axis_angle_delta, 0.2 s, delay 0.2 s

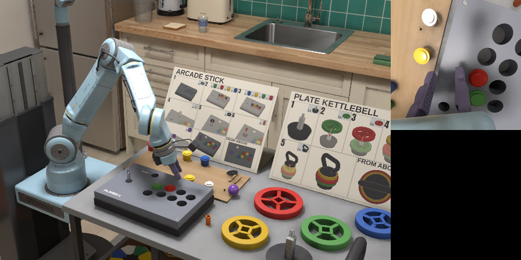R 578 -41 86, 34 18 -92, 48 -87 0, 31. Camera 1314 -1195 912, -45 77 -44, 86 51 1

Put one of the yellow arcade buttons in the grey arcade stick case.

position: 0.1 4.0 -0.1; rotation: 0.07 -0.05 1.00 25.5; gripper: 4.1
